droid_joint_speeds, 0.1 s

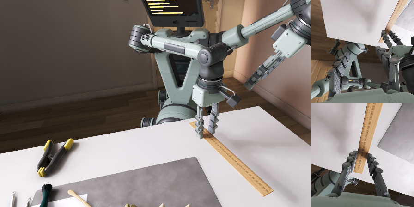R joints 109 -17 -106 41 -62 90 -165, 596 179 70, 0 0 -100, 66 -75 0, 33. L joints -36 131 40 75 150 -102 77, 507 311 217, -23 -41 -88, 86 -50 1, 82. Torso joints 185. Camera 1100 192 476, -81 -29 -52, -29 95 -7

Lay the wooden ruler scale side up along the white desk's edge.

[0.11, 0.19, 0.02, 0.33, 0.05, -0.03, 0.47, 0.83, 0.01, 0.00, 0.00, 0.01, 0.00, 0.00, 0.01, 0.29, 0.000]
